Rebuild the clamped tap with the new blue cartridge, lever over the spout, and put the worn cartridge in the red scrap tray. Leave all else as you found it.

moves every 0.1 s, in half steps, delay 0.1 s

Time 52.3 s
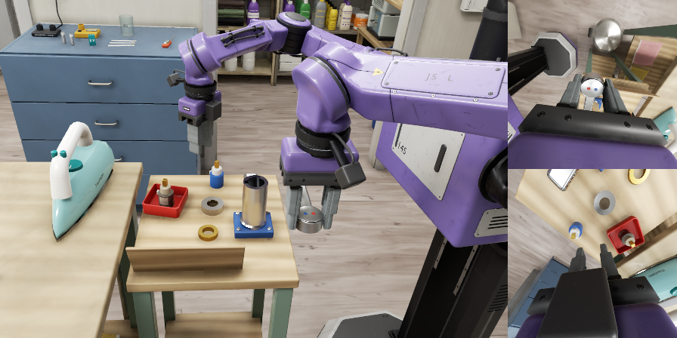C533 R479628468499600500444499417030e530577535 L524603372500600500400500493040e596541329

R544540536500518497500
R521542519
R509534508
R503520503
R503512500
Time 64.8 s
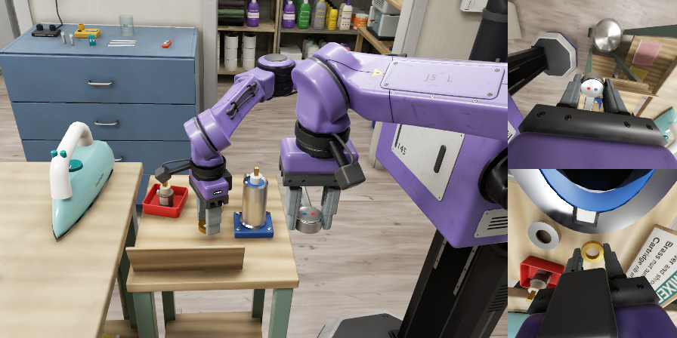C533 R484647425500600500548500412040e518592503 L524604372500600500400500493040e596541329

R542368512502444499500e504442515
R553374516502438499500
R565380518500436500500
R575390521500440500500
R580404524502446499500
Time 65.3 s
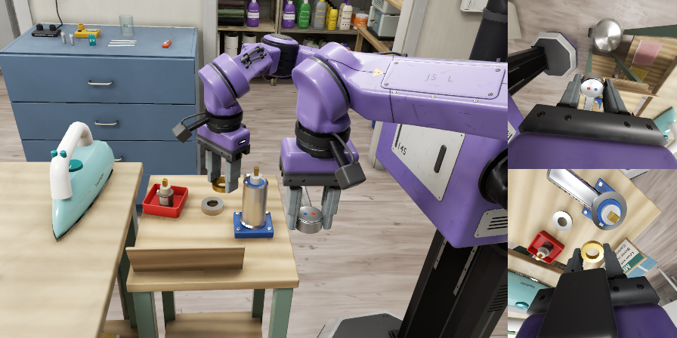C533 R493622428500600500579500439040e520580507 L524604372500600500400500493040e596541329

R575436523502456499500
R564472520502468499500e507488523
R544518512502478499500e499520517
R525546508500484497500
R511552504
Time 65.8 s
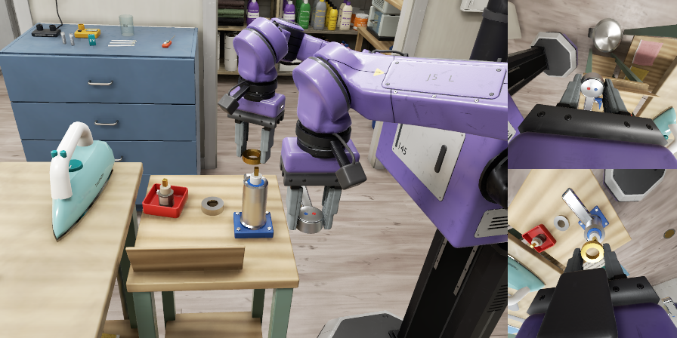C533 R506612431499600500592501460040e521577512 L524604372500600500400500493040e596541329

R504540502
R503524500500498500500
R503514500
R500506500
hold
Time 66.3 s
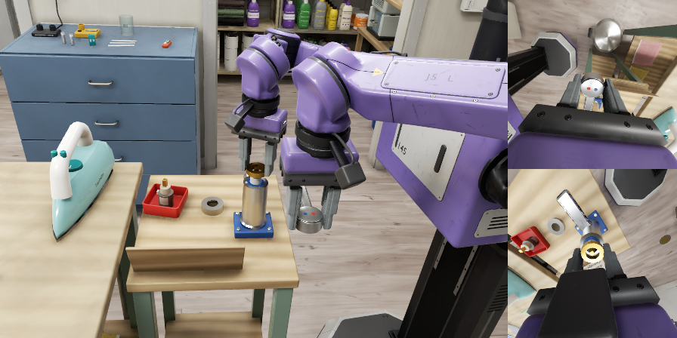C533 R507620432501600500593499465040e520582513 L524604372500600500400500493040e596541329

hold
hold
hold
R500504500
R498508501500500503500
R500510503
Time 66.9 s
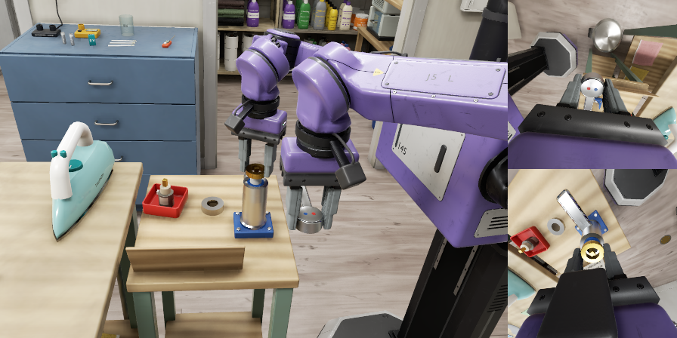C533 R507621432500600500593500464040e520583513 L524604372500600500400500493040e596541329

R500510503
hold
R500504500
hold
R500500500
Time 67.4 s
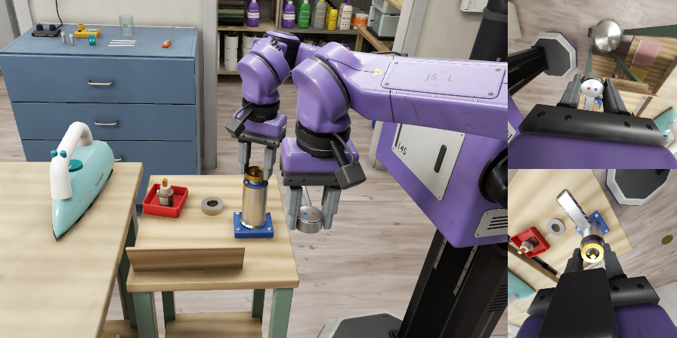C533 R507622432499600500593501464040e520584513 L524604372500600500400500493040e596541329

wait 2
R500510500
R500518500500508500500
R500520500500550500500
R500512500500598500500e505474506
R500504500500636500500e508456504
R500504500500652500500
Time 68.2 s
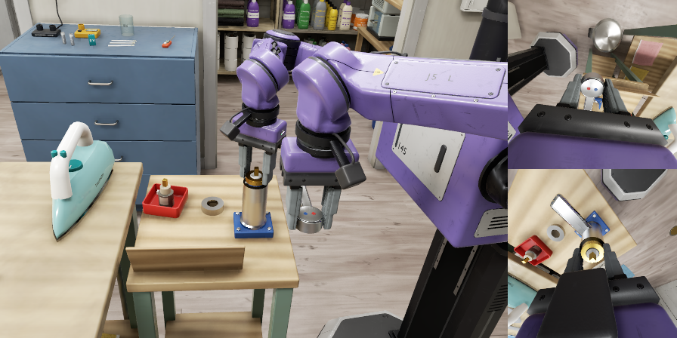C533 R507625432500600500578500438040e521581514 L524603372500600500400500493040e596541329

R500504497500658500500e513442500
R500504497500660500500
R500504497500660500500e515444493
R500504497500658500500
R499504496500658500500e519446492
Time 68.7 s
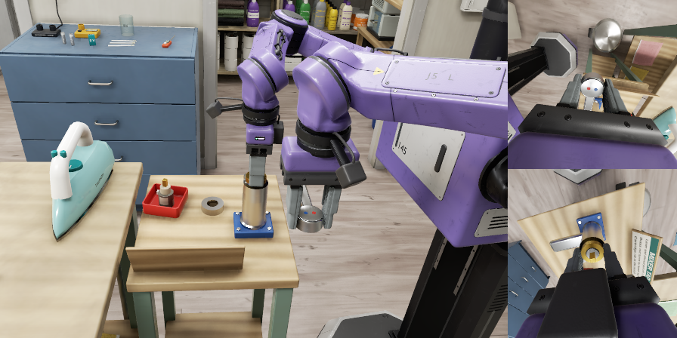C533 R507625432500600500479500402040e524569514 L524603372500600500400500493040e596541329

R499504496500658500500
R497504497500660500500e522444486
R496504495500660500500
R496502495500660500500e527444482
R496502495500658500500
